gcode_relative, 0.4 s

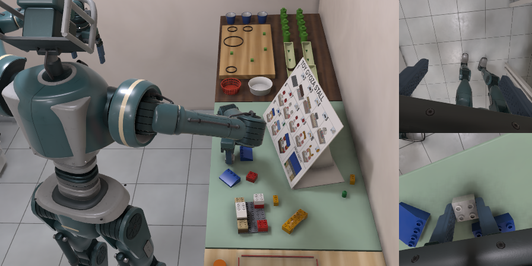R 423 -330 17, -1 0 -100, 98 20 -1, 32. L 428 213 353, 0 0 -100, 0 -100 0, 110. Base. Camera -784 -781 1257, 69 32 -65, 38 -92 -6

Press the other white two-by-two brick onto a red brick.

T1 G91 G1 X-0.6 Y-0.5 Z4.4 A-0.1 B-0.1 C-0.3 S0.0
